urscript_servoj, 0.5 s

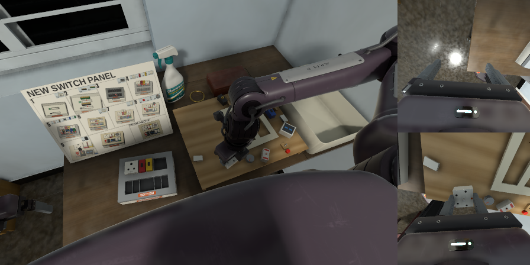R joints 88 57 -115 132 -70 -18 144, 303 -201 113, 0 0 -100, 30 -95 0, 44. L joints 95 92 -114 115 -73 -8 112, 332 420 127, 0 0 -100, 0 -100 0, 110. Torso joints 744. Base. Head -20 60. Camera 115 -23 698, 47 -17 -87, -34 -94 0
servoj([1.5358, 0.9971, -1.9993, 2.2993, -1.2282, -0.3174, 2.5185]) # right
rq_move(153) # right
servoj([1.6569, 1.6063, -1.9875, 2.0122, -1.2702, -0.1415, 1.9557]) # left
rq_move(0) # left
set_torso([0.744])
set_base([0.000, 0.000, 0.0000])
set_head([-0.3482, 1.0487])

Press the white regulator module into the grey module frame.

servoj([1.5671, 0.5224, -1.9242, 2.0764, -1.2560, -0.1748, 2.2390]) # right
rq_move(176) # right
servoj([1.6567, 1.6084, -1.9877, 2.0143, -1.2696, -0.1428, 1.9555]) # left
